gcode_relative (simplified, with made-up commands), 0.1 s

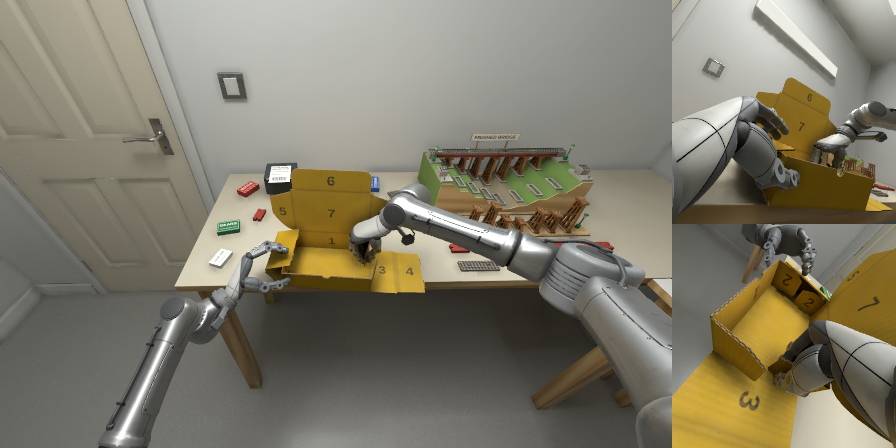R 682 -99 868, 4 -7 -100, 19 98 -6, 0, tips 17 41 134, 24 56 134, 6 55 133, -12 53 130. L 610 120 926, 30 -94 -18, -75 -11 -65, 60, tips 12 -11 134, 25 -87 135, 6 -88 135, -11 -89 132. Base. Camera 136 -1 1480, 75 -2 -66, -2 -100 0

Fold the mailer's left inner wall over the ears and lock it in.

T1 G91 G1 X0.5 Y0.8 Z-0.8
T2 G91 G1 X0.4 Y1.1 Z-0.8 A-0.8 B0.6 C0.5 S62.0
T2 M100 (thumb) 0.0 2.3 0.0
T2 M100 (index) 0.0 -1.9 0.0
T2 M100 (middle) 0.0 -2.7 0.2
T2 M100 (ring) 0.0 -2.9 1.0
